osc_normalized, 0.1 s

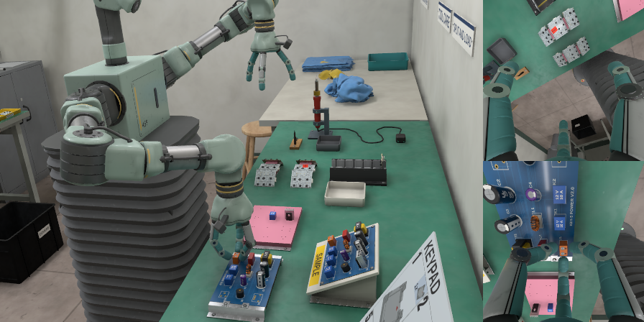R 449 -354 44, 0 0 -100, -87 50 0, 21, tips 0 -19 147, 17 9 147, -15 8 147. L 417 212 311, 0 0 -100, 0 -100 0, 142, tips 0 82 147, 71 -41 147, -71 -41 147. Base. Camera 753 -1245 637, -27 89 -37, 96 26 -8

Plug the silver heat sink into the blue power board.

[0.016, 0.038, 0.035, 0.000, 0.000, 0.097, 0.69, 0.000, 0.000, 0.000, 0.000, 0.000, 0.000, 0.000, 0.000, 0.000, 0.000, 0.000, 0.000, 0.000, 0.000, 0.000, -1.00, 0.000, 0.000, 0.000, 0.000, 0.000, 0.000, 0.000, 0.000, 0.000, 0.000, 0.000, 0.000]
